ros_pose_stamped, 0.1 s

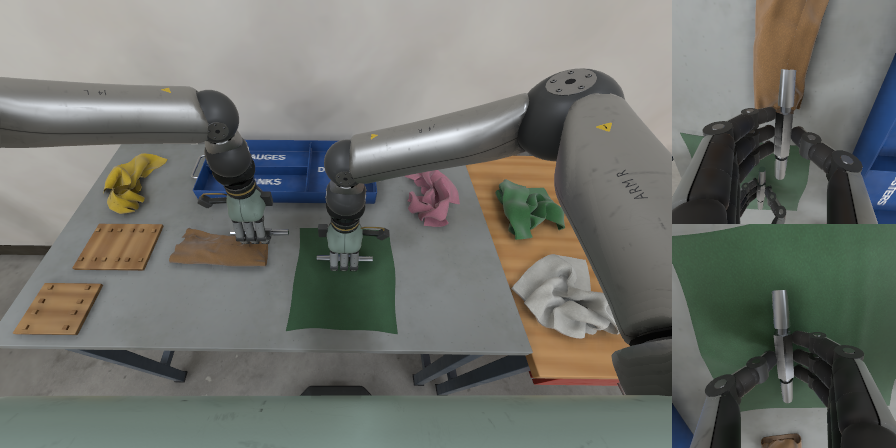R 478 -19 31, -1 -1 -100, -100 2 1, 16, tips 0 -16 144, 23 17 146, 0 17 146, -23 17 146. L 516 187 94, 0 -1 -100, 100 0 0, 16, tips 0 16 144, 23 -17 146, 0 -17 146, -23 -17 146. Base. Head 0 54. Camera 129 1 665, 58 0 -82, 0 -100 0
right_pose: {position: {x: 0.4777, y: -0.0192, z: 0.0314}, orientation: {x: 0.699, y: -0.715, z: 0.000, w: 0.005}}
right_gripper: {position: 0.0159}
right_thumb: {thumb_x: 0.0000, thumb_y: -0.0164, thumb_z: 0.1437}
right_index: {index_x: 0.0230, index_y: 0.0173, index_z: 0.1463}
right_middle: {middle_x: 0.0000, middle_y: 0.0172, middle_z: 0.1462}
right_ring: {ring_x: -0.0230, ring_y: 0.0169, ring_z: 0.1463}
left_pose: {position: {x: 0.5162, y: 0.1870, z: 0.0942}, orientation: {x: 0.708, y: 0.706, z: -0.003, w: 0.001}}
left_gripper: {position: 0.0160}
left_thumb: {thumb_x: 0.0000, thumb_y: 0.0163, thumb_z: 0.1440}
left_index: {index_x: 0.0230, index_y: -0.0174, index_z: 0.1457}
left_middle: {middle_x: 0.0000, middle_y: -0.0174, middle_z: 0.1463}
left_ring: {ring_x: -0.0230, ring_y: -0.0170, ring_z: 0.1459}
base: {forward: 0.0000, left: 0.0000, turn_left: 0.000}
head: {pan: -0.001, tilt: 0.949}

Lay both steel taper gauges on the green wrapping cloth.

right_pose: {position: {x: 0.4788, y: -0.0195, z: 0.0306}, orientation: {x: 0.699, y: -0.715, z: 0.000, w: 0.004}}
right_gripper: {position: 0.0013}
right_thumb: {thumb_x: 0.0000, thumb_y: 0.0013, thumb_z: 0.1358}
right_index: {index_x: 0.0230, index_y: 0.0058, index_z: 0.1424}
right_middle: {middle_x: 0.0000, middle_y: 0.0076, middle_z: 0.1432}
right_ring: {ring_x: -0.0230, ring_y: 0.0061, ring_z: 0.1424}
left_pose: {position: {x: 0.5161, y: 0.1868, z: 0.0950}, orientation: {x: 0.708, y: 0.706, z: -0.003, w: 0.001}}
left_gripper: {position: 0.0009}
left_thumb: {thumb_x: 0.0000, thumb_y: 0.0000, thumb_z: 0.1373}
left_index: {index_x: 0.0230, index_y: -0.0085, index_z: 0.1427}
left_middle: {middle_x: 0.0000, middle_y: -0.0084, middle_z: 0.1434}
left_ring: {ring_x: -0.0230, ring_y: -0.0054, ring_z: 0.1412}
base: {forward: 0.0000, left: -0.0001, turn_left: 0.000}
head: {pan: -0.003, tilt: 0.949}
